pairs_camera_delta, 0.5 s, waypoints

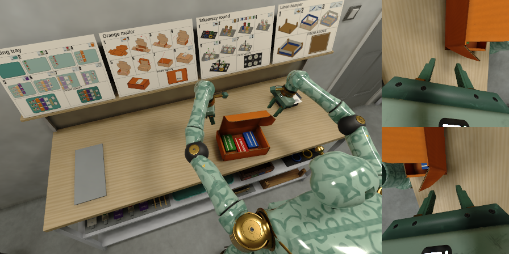R 435 -88 1096, -25 63 74, -32 -77 55, 50. L 112 -47 1068, 26 56 78, -1 81 -58, 49. Base. Camera 1007, -1 -61 -79

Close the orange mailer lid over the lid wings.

R: position x=-7 y=+8 z=-5 rotation rx=+0.5 ry=-0.9 rz=-1.2 | L: position x=+6 y=+10 z=-6 rotation rx=+0.3 ry=-0.1 rz=+0.3 grip=-1 | base forward=+0 left=+0 turn_left=+0.0
